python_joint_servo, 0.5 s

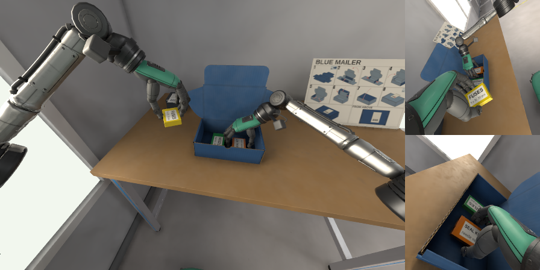R joints 78 26 -65 69 97 -74 -56, 577 -49 22, 0 1 -100, 0 100 1, 70, tips 15 4 124, 21 89 126, 4 89 125, -12 90 122, -28 90 109. L joints 78 56 -41 110 99 -88 -13, 463 167 223, -1 0 -100, -44 90 1, 40, tips 15 -18 124, 21 -73 126, 4 -73 125, -12 -73 122, -28 -69 110. Torso joints 221. Base. Camera 155 16 420, 74 15 -65, 18 -98 -3
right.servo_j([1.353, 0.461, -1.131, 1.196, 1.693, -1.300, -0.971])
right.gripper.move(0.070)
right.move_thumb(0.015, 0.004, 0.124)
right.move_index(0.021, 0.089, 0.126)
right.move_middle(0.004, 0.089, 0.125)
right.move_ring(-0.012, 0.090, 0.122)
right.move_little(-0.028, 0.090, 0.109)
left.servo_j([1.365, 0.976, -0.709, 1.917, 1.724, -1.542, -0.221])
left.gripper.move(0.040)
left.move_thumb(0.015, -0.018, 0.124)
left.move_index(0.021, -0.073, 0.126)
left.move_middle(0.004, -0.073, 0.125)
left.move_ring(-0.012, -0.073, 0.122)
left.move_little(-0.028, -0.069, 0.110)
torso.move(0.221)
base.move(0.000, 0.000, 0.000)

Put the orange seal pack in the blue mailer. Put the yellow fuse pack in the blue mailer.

right.servo_j([1.457, 0.465, -1.075, 1.223, 1.719, -1.416, -0.882])
right.gripper.move(0.071)
right.move_little(-0.028, 0.092, 0.109)
left.servo_j([1.366, 0.972, -0.710, 1.913, 1.724, -1.543, -0.225])
left.gripper.move(0.025)
left.move_thumb(0.016, -0.039, 0.120)
left.move_index(0.021, -0.062, 0.123)
left.move_middle(0.004, -0.067, 0.124)
left.move_ring(-0.012, -0.071, 0.121)
